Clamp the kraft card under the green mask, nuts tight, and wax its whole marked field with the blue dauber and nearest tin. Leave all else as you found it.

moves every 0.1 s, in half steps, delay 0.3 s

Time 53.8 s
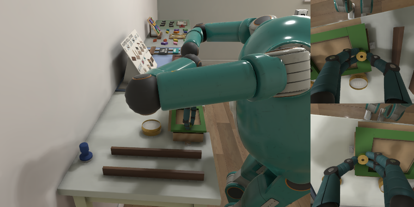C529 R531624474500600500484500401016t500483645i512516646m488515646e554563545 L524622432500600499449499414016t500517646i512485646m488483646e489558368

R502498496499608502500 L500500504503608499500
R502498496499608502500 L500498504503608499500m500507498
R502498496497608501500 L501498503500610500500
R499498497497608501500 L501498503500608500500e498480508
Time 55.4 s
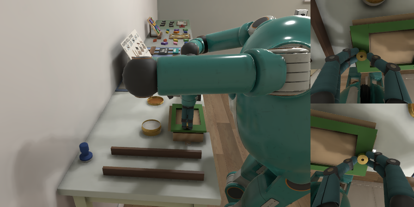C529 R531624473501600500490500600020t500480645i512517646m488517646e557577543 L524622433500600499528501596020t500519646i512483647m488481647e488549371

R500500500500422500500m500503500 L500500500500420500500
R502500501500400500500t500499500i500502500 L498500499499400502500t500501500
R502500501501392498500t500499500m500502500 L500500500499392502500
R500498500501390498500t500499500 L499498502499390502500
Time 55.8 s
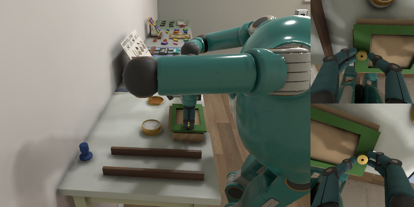C529 R531624473500600500458500591025t500478645i512520646m488520646e556575543 L524622433500600500495500600028t500523646i512479647m488478647e488549370

R500500500500392500500t500499500m500501500 L498500499499392502500
R500500500500390500500e498476505 L498500499500390500500
R500500500500390500500 L501500498500390500500
R500498500501392498500 L500500500499390502500
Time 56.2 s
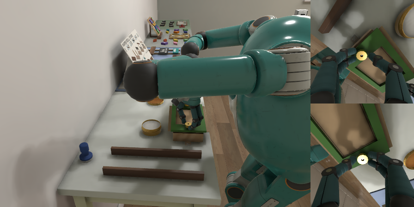C529 R531624473500600500406500533028t500477645i512522646m488522646e556571544 L524622433500600499425500566029t500523646i512478647m488478647e488552370

R500500500501392498500 L500502500499392502500e500508500
R497500501501390498500 L500500500499392502500
R499500502501390498500 L501498498500390500500
R500498500500390500500 L501500498500390500500
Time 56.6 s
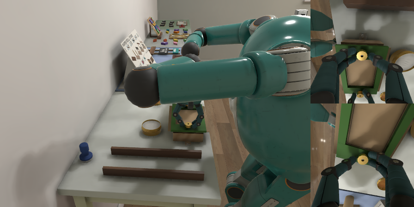C529 R531624473500600500411500455028t500477645i512522646m488522646e555566545 L524622433500600500400500491028t500523646i512478647m488478647e488555369

R500500500500390500500 L500500500500390500500
R497500501501392498500 L500500500499390502500
R498500499501390498500 L500500500499390502500e500508500
R500500500500390500500e496478500 L502500501500390500500
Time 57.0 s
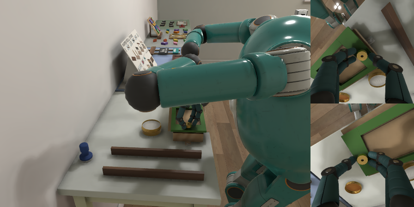C529 R531624473500600500471500404028t500477645i512522646m488522646e554563545 L524622433500600500438500422028t500523646i512478647m488478647e489558368

R500498500500390500500 L502500501500390500500
R498498499501390498500 L502500501500390500500
R498500499501390498500 L500500500499392502500
R501500498500392500500 L500500500499392502500
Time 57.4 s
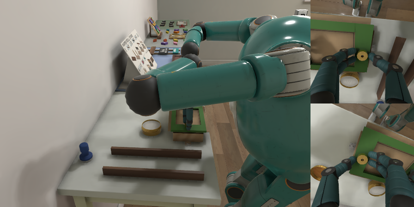C529 R531624473500600500550500413028t500477645i512522646m488522646e553559545 L524622433500600500514500401028t500523646i512478647m488478647e489560368

R500500500500392500500 L501500503500390500500
R500500500500390500500 L502500501500390500500e503512499
R498500499500390500500 L500498500500390500500
R501500498500390500500 L500500500500390500500
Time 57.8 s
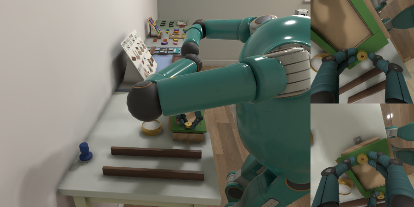C529 R531624473500600500597500476028t500477645i512522646m488522646e553557545 L524622433500600500581500441028t500523646i512478647m488478647e490564367

R501500498503390499500 L500502500500390500500
R500500500503394499500t500504500i500497500m500496500 L499500502499394502500t500495500i500505500m500504500
R500500500500410500500t500505500i500496500e496484498 L499500502499412502500t500494500m500505500
R500500500500434500500m500496500 L499500502500434500500t500494500i500505500m500505500e501506503
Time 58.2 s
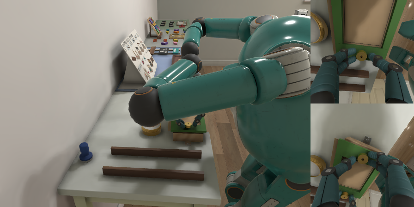C529 R531624473500600500585500553028t500477645i512522646m488522646e552555545 L524622433500600500598500518028t500523646i512478647m488478647e490568367

R500498500500464500500t500504500i500496500m500495500 L500500500500462500500t500499500i500501500m500502500
R501498498500486500500t500501500i500501500m500499500 Lt500492497i500506498m500507498
Rt500511495i500492497m500492497 Lt500488495i500509497m500509497
Rt500521490i500483494m500485494 Lt500491497i500505498m500506498
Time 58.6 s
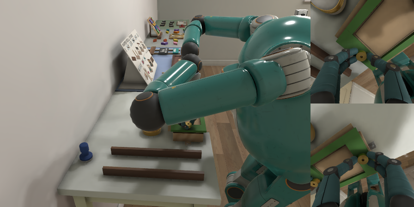C529 R531624473500600500548500588020t500481645i512519646m488518647e552552544 L524622433500600500577500563020t500518646i512483647m488481647e491570367

R500500500500506500500t500524488i500480492m500482492 L500498500500504500500t500491496i500505498m500508497
R500500500500526500500 L500498500500524500500t500490496
R500498500500550500500m500483493 L501500498500550500500
R500498500500578500500 L501498498500578500500t500489496i500507498m500509497
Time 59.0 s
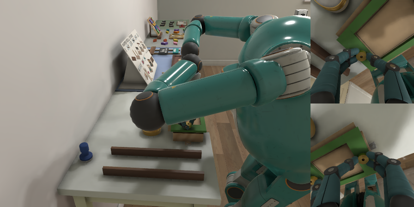C529 R531624473500600500548500588015t500484644i512517646m488515646e552552544 L524622433500600500578500563016t500517645i512485646m488482647e491570367

R500498500497598501500t500522490i500482493m500484494 L500498500500598500500t500488496
R502498501497608501500 L498500499501608498500
R502498501500610500500t500521490 L498498499501610498500t500487495m500510497
R502500501500610500500i500483493m500485494 L498498499500610500500t500486494i500507497m500511496
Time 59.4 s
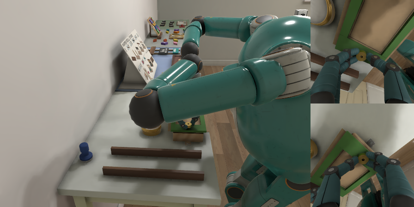C529 R531624473500600500586500551015t500484644i512517646m488515645e552554545 L524622433499600500599501516016t500517645i512486646m488482646e490568368

R502500501500610500500t500521491i500484494m500487495 L498500499500610500500
R503498499499608502500t500520491i500485494 L497500501500610500500t500487495m500509497
R503500499499608502500t500519491 L497498501500608500500e497476501
R503500499500610500500i500486494m500488495 L497498501503610499500
